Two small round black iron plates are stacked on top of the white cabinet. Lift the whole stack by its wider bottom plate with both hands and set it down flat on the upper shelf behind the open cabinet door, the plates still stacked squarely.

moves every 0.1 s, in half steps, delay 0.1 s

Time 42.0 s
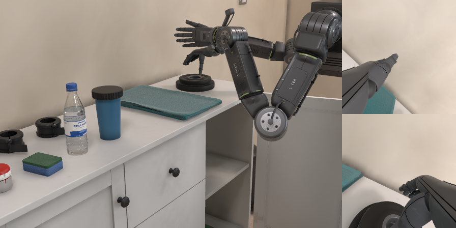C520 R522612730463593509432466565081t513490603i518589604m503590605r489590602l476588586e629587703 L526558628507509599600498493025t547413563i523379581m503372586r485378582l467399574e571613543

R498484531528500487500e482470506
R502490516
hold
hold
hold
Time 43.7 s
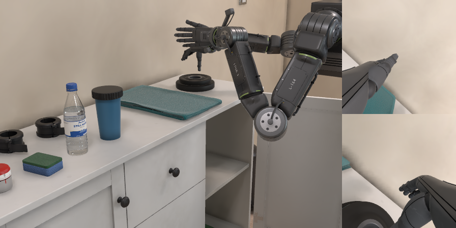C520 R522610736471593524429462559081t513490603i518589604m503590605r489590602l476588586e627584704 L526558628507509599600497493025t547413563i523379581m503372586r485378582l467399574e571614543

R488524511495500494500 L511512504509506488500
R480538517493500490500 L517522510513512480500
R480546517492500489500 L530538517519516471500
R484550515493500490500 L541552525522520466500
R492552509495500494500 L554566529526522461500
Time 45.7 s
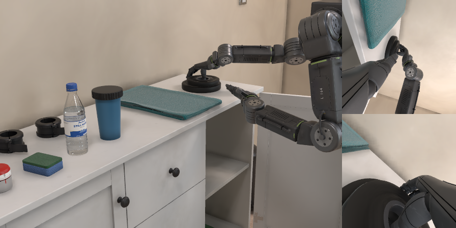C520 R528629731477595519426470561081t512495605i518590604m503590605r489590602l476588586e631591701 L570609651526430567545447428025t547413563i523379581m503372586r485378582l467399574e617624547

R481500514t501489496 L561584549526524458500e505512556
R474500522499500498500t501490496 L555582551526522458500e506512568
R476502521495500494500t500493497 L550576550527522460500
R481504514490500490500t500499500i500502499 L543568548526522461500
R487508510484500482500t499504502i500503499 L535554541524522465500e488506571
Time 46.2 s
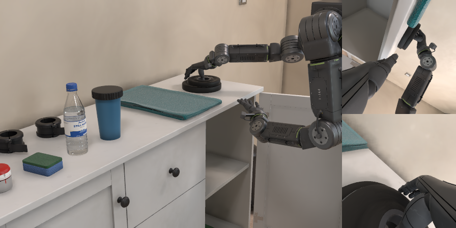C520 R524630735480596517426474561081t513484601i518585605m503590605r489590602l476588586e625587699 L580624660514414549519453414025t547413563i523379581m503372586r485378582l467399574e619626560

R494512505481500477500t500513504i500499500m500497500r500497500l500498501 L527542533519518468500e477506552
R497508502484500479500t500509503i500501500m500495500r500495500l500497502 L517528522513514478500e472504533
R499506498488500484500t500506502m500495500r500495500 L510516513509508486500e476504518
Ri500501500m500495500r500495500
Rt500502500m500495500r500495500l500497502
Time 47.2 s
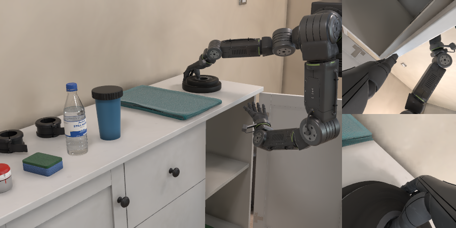C520 R523632735492599507423489563060t512509607i518583606m503581606r489580602l476581589e616580695 L583630665504408540504461408025t547413563i523379581m503372586r485378582l467399574e615627567

R505500496t503532494i499476502m500487499l500499500
hold
Rr501493500
Rt503532494
hold
Rm501488499r500493500
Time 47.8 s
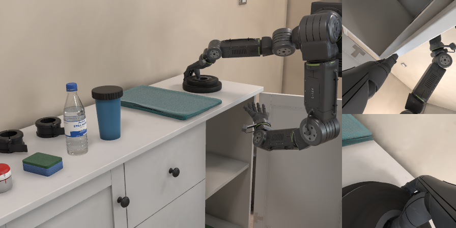C520 R523632735492599507423489563059t512508607i518581607m503579606r489578603l476580589e616580695 L583630665504408540504461408025t547413563i523379581m503372586r485378582l467399574e615627567

L503498498
hold
hold
Rr501495500
hold
hold
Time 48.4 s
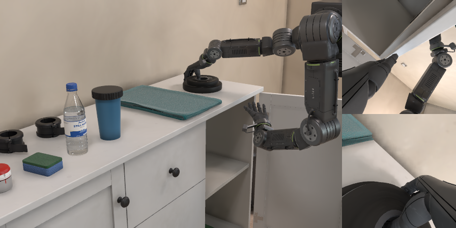C520 R523632735492599507423489563059t512507607i517580607m503578606r490577602l476580589e616580695 L583630665504408540504461408025t547413563i523379581m503372586r485378582l467399574e615627567

R505504494
R510508490 L499498498
R522508476 L496496501
R537510460500502500500 L491492504
R555508439r500493500 L489490508
R572508419500504500500t503532493i499477502m500488500r500494501 L487486510
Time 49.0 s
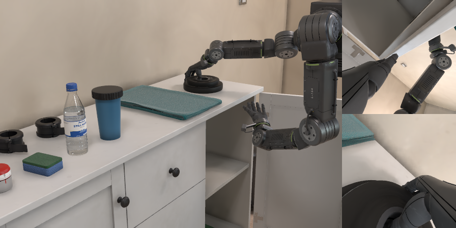C520 R526633732491599507423489563059t511512606i518585605m503583605r489582602l476580589e623585699 L582629666504408540504460408025t547413563i523379581m503372586r485378582l467399574e615627567

R584506408 L489484508
R587506403500504500500 L488484507
R587506403i499475503r501493501e579548516 L488488507
R584506402500504500500e571540512 L489492506
R584506402 L495494504
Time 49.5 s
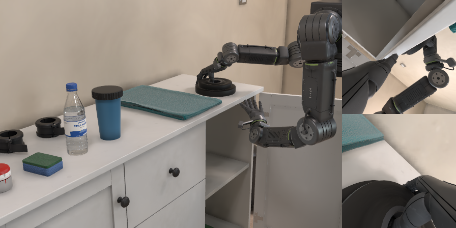C520 R540633716491599508425488565059t509514606i518587605m503585605r489585602l476580589e638596703 L579627668504408540504461408025t547413563i523379581m503372586r485378582l467399574e613627569

R586504401500504500500 L498492501
R586504401 L500486497
R582502402500504503500t507528494i499474503e546504518 L502482496
R572502409e524448552 L502484496
R564504422e499402573 Li500501501m501500500
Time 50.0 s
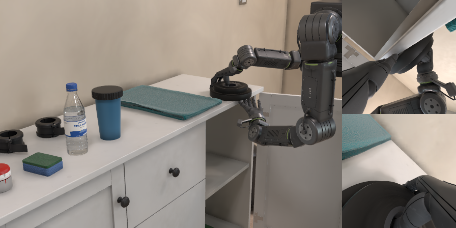C520 R554633700490599509426487566059t508514606i518586605m503585605r490585602l476580589e648598706 L579626668504408540504460408026t547413563i522378580m503370584r485378582l467399574e613627568

R553504443500502500500t509529494r500492501e488400564 Li500501501m501501501
R541504465e487424542 L500492497
Rt511529494e493458520 Li501501500m501502502
L503492498503500500500i502502501
Rt505529494r500493501 Li502501500m501502503l500498498
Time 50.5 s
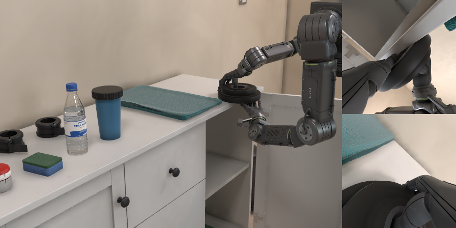C520 R560633694491599508426487566059t509513606i519586605m503585605r489585602l476580589e646584715 L579625668503409541503459409025t547413562i521379581m503371584r485378581l467398574e613627567

L502492499i502502501l500498497
Li502501500m501502503l500498497
Li502502501
Li502501499
R507504492500502500500 L501494502i502501500
R510504493499502498500t506531493i499477503m501487500 L504494502i502501499m501503503
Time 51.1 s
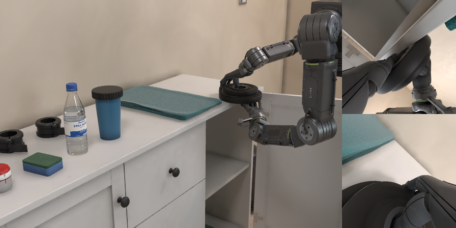C520 R561633693491599508426488566059t509512606i518585605m503584606r489584602l476580589e646584715 L579625668503409541503459409025t546413562i522379582m503370585r485378581l467398573e613627567

R514504492496502495500e501494504 L506496505i502499497
R517502492494500495500e502490506 L508496507i502498496
Re499484508 L508492507i501498495
L505488504i501498495m501502503
Re495484506 L504482502i500496493m501503503
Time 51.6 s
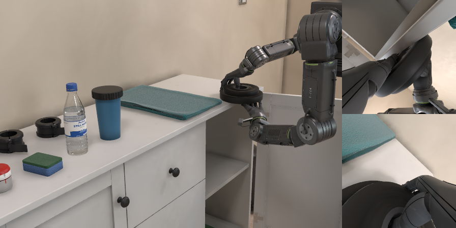C520 R562632693493600506426490567059t510513606i519586605m504584606r489584602l476580589e646582716 L580625669503409541503459409025t547413562i524379581m504370584r485378581l467398573e613627568

R508498494 L503476500i499498497m501503503
R506490495e492478506 L503468500i499500499m501504504l500499499
R506482495e492478506 L500462500i499500500r501502502
R504472495e490470507 L502456499i499501501m501505505l500500499
R505466494t503532492m499488499e489464508 L502452499t501502503r501502503l500502502
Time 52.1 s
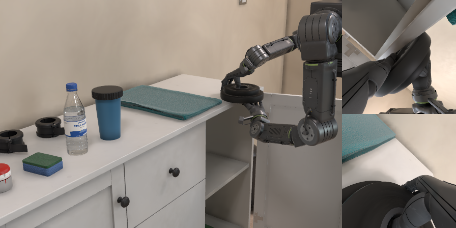C520 R563632693494600505426492567059t511512606i519585606m504583606r489583602l476580589e646578717 L580623669502410543503457410025t546411560i523378580m503368582r484376579l467396571e614627566

R504466492e490462510 L503456500m502507508r501502503
R504470492e488466507 L502462499t502503503m502508509l500501499
L502470499i500502501m502508509r502504505l500500498
L500474500t503503504i500501500m503508509r502504505l500500498
Li500502501r502505506l500500498
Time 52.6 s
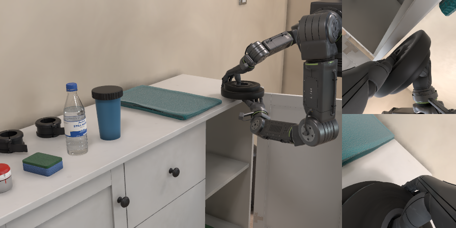C520 R563629693494600505426492567059t510512606i518584606m503582606r489582602l476580589e644573719 L580620669503410544503456410025t546412561i522379581m503369583r485377580l466397572e614627565

Lt502503504i500501500m503508510l500500498
Li500502500m503507508l500500497
Lt503504504i501501499m503509510l500499496
Rt502532492i499479502r501496500 Li501500497
R506488491 L505478496t502504505i501500500r502506507l501500498
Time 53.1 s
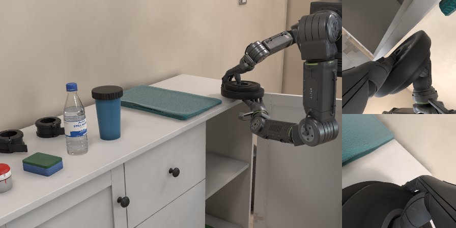C520 R563628693494600505426492567059t510512606i518584606m503582605r489582602l476580589e644573719 L580620669502410544502456410025t546412561i523380580m503368582r485376579l466396569e614627565

R512488486e494484502 L510478493i500499501m503511511r502507508l501501502
R526488471e486464505 L523476478i500499501m504512512l500501503
R540488450e472434506 L538476457t502504505i499500501r502508509
R549490419e438398494 L548476427l500500502
R555490392e397362469 L552476399t503504505m503511512r502508508
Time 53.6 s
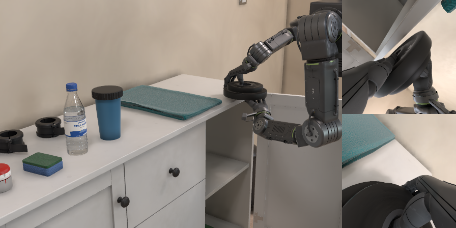C520 R567628688494600505426492567058t509512606i518583606m503582605r489583602l476580589e641566720 L584620665502410545503456410026t546412562i522379581m504369583r485377580l466396570e618626559

R551490370e363352430 L547478375m503512512r502508508
R542492362e347358394 L536480364t503504505m503513513e538468400
R525498367e355392371 L519484364t502504505r502508508l500501501
R507504378e376428370 L500490376t503505505r501508508
R489512398t505533492m500488500r501495501l500499501e405470386 L484502398m502513513l500500499
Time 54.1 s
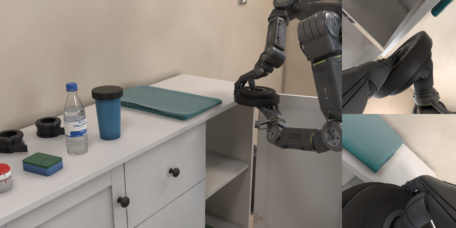C520 R573629663493600505426492567058t508511606i519582606m503582605r490582602l476580589e615543702 L590621640502411545502455411025t546413562i522379581m504370584r485378581l467397572e624620539

R479518421e433502413 L473508420t502504505r502508508l500500499e499490476
R481516447e457514442 L476506448m503513512r502508508l499500500e499498496
R488512467e477516465 L483500470m503513512r502508508l500500501e500504507
Re488510484 Lr502508508l500500501e500506513
L499484496
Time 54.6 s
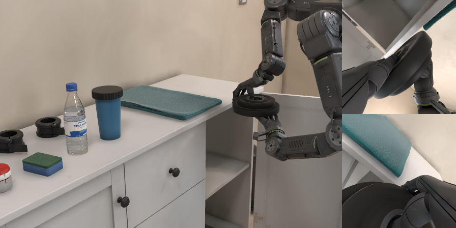C520 R569633652494600506426492567058t510511606i519582606m503582606r490582602l476579590e606544690 L586625629502410544502456410025t546413562i522379581m503371586r485379582l466396571e624618534

hold
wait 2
R504494499 L501480502
R504500499e500504500 L501486502e500512513
R504508499e500512500 L501494502r502507507e500522513
R504518499e501524502 L502506503t501504505e500532513
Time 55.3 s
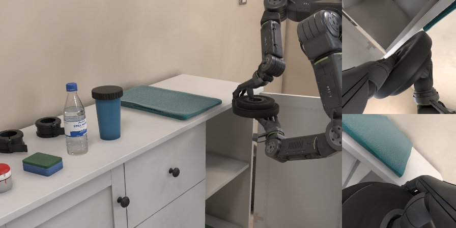C520 R569634652494600505426492567058t510511606i519582606m503582606r490582602l476579590e606545690 L586627629502410544502456410025t546413562i522379581m503371586r485379582l466397572e624619534

R504528499e501534502 L502516503e501544512
R504538499e501546502 L502526503t500503505e501554512
R504548499e501554502 L502534503t501503505m504512511r502506507e501562512
R506556498e501562502 L501544502t500503504e501566514
R506562498e500566500 L503550500e500568517
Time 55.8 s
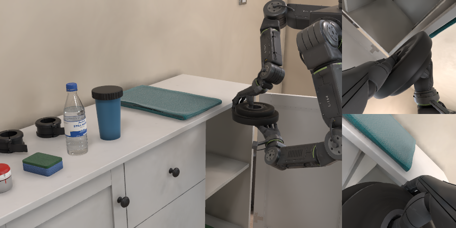C520 R569643652494600505426492567058t509511606i519582606m503582606r490582602l476579590e606554690 L586636629502410544502456410025t546413563i522379581m503371585r485378582l466397572e624628534

R506562498e500566500 L502550503m504513512e500568517
R506558501e501562502 L502544503t499503504r503508508e499566516
R506554501e501560502 L502540503t499502504e500564513
R506552501e502558503 L502538503e500564513
R504548499e502556503 L502536503t498502504r503507507e501564512
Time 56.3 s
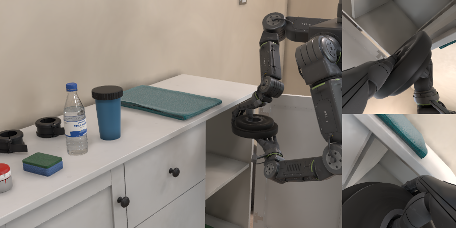C520 R569656652494600505426492567058t509511606i519582606m503582606r490582602l476579590e605566690 L586648629503410544502456410025t545413562i522379581m503371586r485379583l466397572e624639535

R504550499e501556502 L502536503t496501504e501564512
R504548499e501554502 L501534502t497501504e501564512
R504550499e501556502 L501538502t496501504r503507506e501564512
R504550499t505534491i498482501m500488499r500497500e501556502 L501538502t495501504m505513512e501564512
R506548501e502556503 L502536503r503506505e501564512
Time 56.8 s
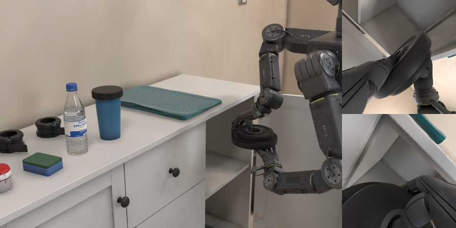C520 R569667652494600505426492567058t509511606i519582606m503582606r490582602l476579590e605578690 L586660629503410544502456410024t544412562i522379581m503371585r485379582l466397572e624651535

R506550501e502558503 L502538503r503506506e500564513
R506550501e502556503 L502538503r503507507e500564513
R504548499e501556502 L502538503e501564512
R503550500e501558502 L502538503e501564512
R503548500e501556502 L502536503e501564512
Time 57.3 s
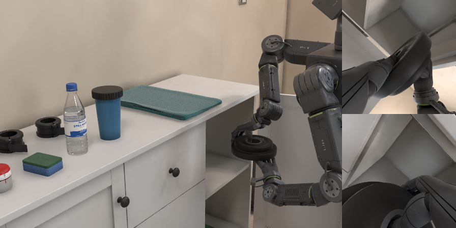C520 R569678652494600505426492567058t509511606i519582606m503582605r490582602l476579590e605589690 L586671629503410544502456410024t544412563i522379581m503371585r485379582l466397572e624662535

R503548500e502554503 L502536503e501564512
R504548499e501556502 L502538503t496501503m506514513e501564512
R504550499e501558502 L502540503e501564512
R504552499e501558502 L501542502e501564512
R504552499e501558502 L501540502r504507508e501564512
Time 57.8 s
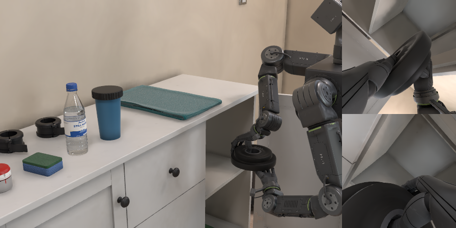C520 R569689652494600505426492567058t509511606i519582606m503582605r490582602l476579590e606600690 L586682629503410544502456410024t543412562i522379581m503371585r485379582l466397572e624673535

R504550499e501556502 L501540502e501564512
R504552499e500558500 L502540503r503507507e501564512
R504552499e500558500 L502540503m506515513r503506507e501564512
R503550500e501556502 L502540503e501564512
R503550500e501556502 L501538504r503506506e501564512
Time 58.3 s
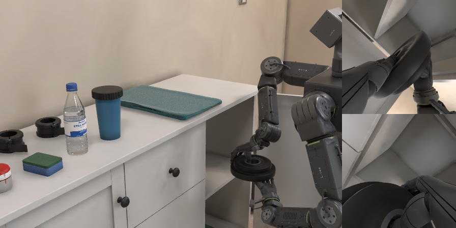C520 R569701652494600505426492567058t509511606i519582606m503582605r490582602l476579590e606611690 L586693629503410544502456410024t543412562i522379581m503371585r485378582l466397572e624684535

R503548500e501556502 L500538503m506515514r503507507e501564512
R504548499e501556502 L501538502e503564510
R504546499e501552502 L501534502e503562508
R504538499e501548502 L501528502m507514512e505560506
R504528499e501538502 L502518503r503505504e503550508
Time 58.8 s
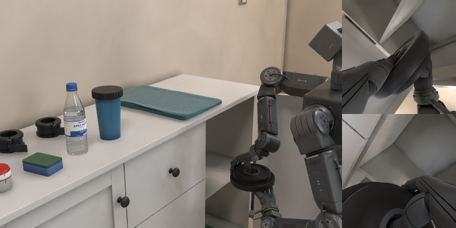C520 R569711652494600505426492567058t509511606i519582606m503582605r490582602l476579590e606622690 L586703629503410543502457410024t543412562i522379581m503372586r485380584l466397572e624695535

R504518499 L502506503r503504504e504536509
Lr503504503
L501488502m507513511r503504503
L500484503r503504503
Lr503503502
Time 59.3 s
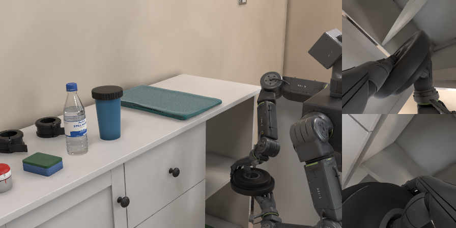C520 R569714652494600505426492567058t509511606i519582606m503582605r490582602l476579590e606625690 L586707629503410544502456410024t543412562i522379581m503372586r485380584l466397572e624699534

Lr503502501
Lm507512511r503501500
Rt504534492i499484502r500496500 Lt497501503r503501499
R502492499 Lr503500498
R500494500 L498482504r502501498l501501501
R495494504501502502500t506543483i498471497m500474498r500495501l500495501 L493486508t497501503l501502502
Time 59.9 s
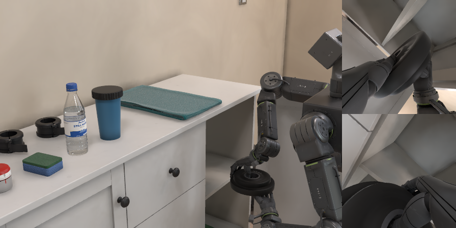C520 R569714652494600505426492567058t509511606i519582606m504582605r490582602l476579590e606625690 L586707629503410544502456410024t543412562i522379581m503370584r487377579l466396571e624699534

R484500515l500489501 L480490517r501503502l500501501
R469508525t506543482m500476497l500488501 L467498529r500502502l500501500
R451514539t506542484 L449504543m507515514l500501500
R439520548e510534517 L435512553m507516514r499502503
R429524555e512534519 L425514560l500499500e437534579
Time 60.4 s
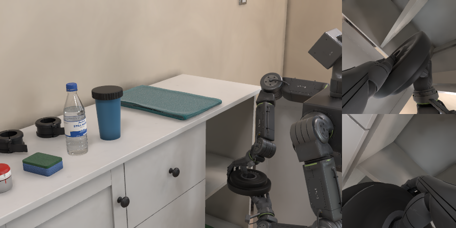C520 R564717656494600506426492567057t509510605i519579605m503580606r489581602l476567592e607628692 L581709633503410543502457410025t542411562i522379581m503369583r487378578l466397570e619703540

R424524559t507544484l501500500e513544520 L420516564m507517516l500499499e432532586
R423522560e517556522 L420514567r499503504l501501501
R424522562e521568524 L420514567m507518516l500501501
R424518562e524576522 L420510567m507519516r499503505l500501501
R427512559e522572516 L422502563l500500499
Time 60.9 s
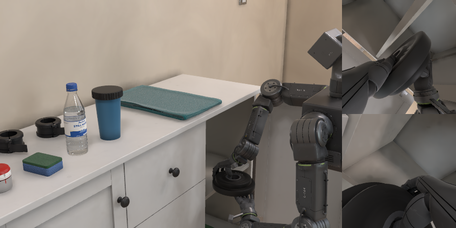C520 R549723667494600506426492567057t508510605i519579605m503580606r489581602l477567592e610639696 L566715644503410543502457410024t542411562i522379581m503370584r486378580l466397572e606708554

R438504554e517560510 L432494556510500503500m507519516r498503505
R451498544 L445488546
R468496531 L462488533r499504505
R482498519 L475488521r499503503l500499498
R493504508 L488494511m508519517r499502503l500499498
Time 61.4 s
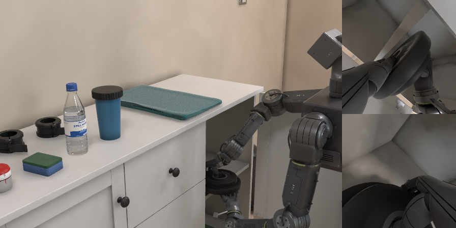C520 R537726676495600506426492567057t509510605i519579605m503580606r489581602l477567592e612647697 L555718653504410544502456410024t541411562i522379581m503370584r485378581l467398573e596708565

R498508501 L495500506r499503503l500499497
R502512499 L498506504m508520517l500499497
R503512498 L500508503m508519517l500499497
R503508498t508544484l499499500 L500510503m508519516r499504505l500498496
R503504498e503520498 L501510502m508520517l500498495
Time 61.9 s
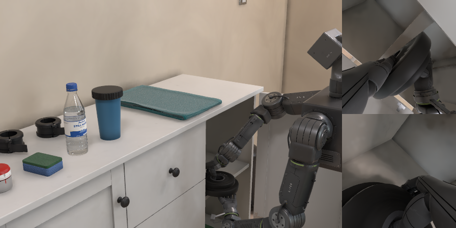C520 R536730677494600506426491567057t509510605i519579605m503580606r489581602l477567592e611649695 L554722654504410544502456410024t541412563i522379581m504371585r485378581l467397572e595708568

Re507524500 L501506502m507520516l500498498
L500504500t499500501m507518514r500502502
Re508518504 Lt502500499m507518514r500502502
Lt504500498m506517512r501500499
Lt505500498m506516511r501498497
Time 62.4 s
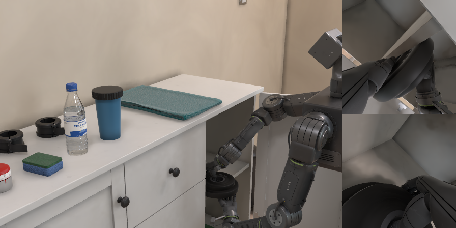C520 R536730677494600508426491567057t509510605i519579605m503580606r489580602l477567591e612652695 L554724654504409542502458409022t541412564i522379581m505375590r484381586l467396570e593707572

Lm506515511r501497496
L500492500t503500499m506514510
Lm506513510r500499499
Lt501500500m506512509
R502500503 Lm505511509
R499500506497500502500 Lm505510508
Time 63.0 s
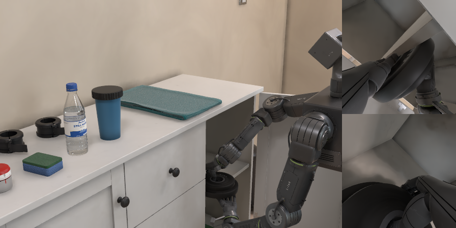C520 R536730677494600507426491567057t509510605i519579605m503580606r489580602l477567591e612652695 L554724654504409541502459409023t547413562i522379581m505375590r485379582l467395570e593707572

R490498513499500506500t507543485r501498500l498500501 Lt501501500m505510508
R477502522504500509500t505534492i499480499m500483498 L500494500m505509507
R462496533510500517500t501513499i500494500m500495500r500499500l500501500 Lt499500500m505509507
R451492544518500524500t500502500i500502500m500503500r499502500 Lt499500500m503509508
R441486551524500532500t501505500i500507500m500506500r499503500l501502499 Lm502509508
